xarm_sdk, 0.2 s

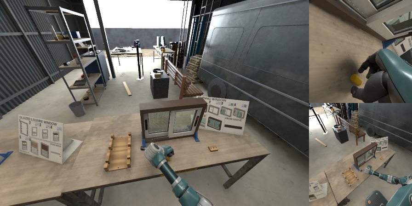R 492 -158 21, -24 -30 -93, 78 -63 0, 20, tips 15 22 124, 15 72 125, 7 44 74, -9 40 66, -21 39 59. Base. Head -8 35. Camera 140 -15 750, 81 -11 -57, -14 -99 0
arm.set_servo_cartesian([492.5, -157.9, 20.9, 179.9, 22.2, 51.0])
arm.set_gripper_position(181)
arm.move_thumb(14.9, 22.3, 124.2)
arm.move_index(15.3, 71.6, 125.4)
arm.move_middle(6.5, 43.8, 74.1)
arm.move_ring(-9.5, 40.0, 66.0)
arm.move_little(-20.9, 38.9, 59.5)
base.move(0.0, 0.0, 0.0)
head.move(-8.1, 35.0)

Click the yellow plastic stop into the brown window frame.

arm.set_servo_cartesian([495.5, -155.9, 20.5, 180.2, 31.7, 51.1])
arm.move_thumb(15.6, 22.1, 124.2)
arm.move_index(15.2, 71.8, 125.4)
arm.move_middle(6.5, 43.2, 73.7)
arm.move_ring(-9.5, 40.0, 66.1)
arm.move_little(-20.7, 38.8, 59.5)
head.move(-8.0, 35.0)
